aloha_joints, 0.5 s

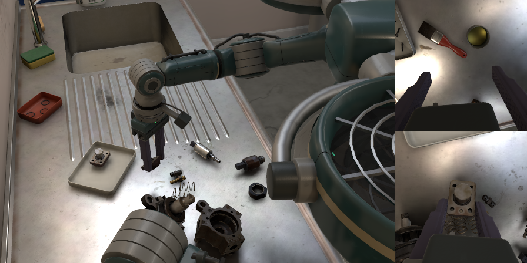R joints 62 26 -54 60 56 -95 60, 437 -215 88, 1 0 -100, -59 -81 0, 35. L joints 83 47 -57 75 77 -116 24, 395 301 258, 0 0 -100, 0 -100 0, 80. Torso joints 663. Camera 356 523 814, -2 -75 -66, -100 3 -1
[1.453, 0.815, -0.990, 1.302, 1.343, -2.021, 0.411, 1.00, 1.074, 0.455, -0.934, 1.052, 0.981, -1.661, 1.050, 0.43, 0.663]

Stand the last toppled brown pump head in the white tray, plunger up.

[1.453, 0.814, -0.990, 1.301, 1.343, -2.021, 0.411, 1.00, 1.054, 0.427, -1.045, 1.083, 0.701, -1.391, 1.042, 0.33, 0.663]
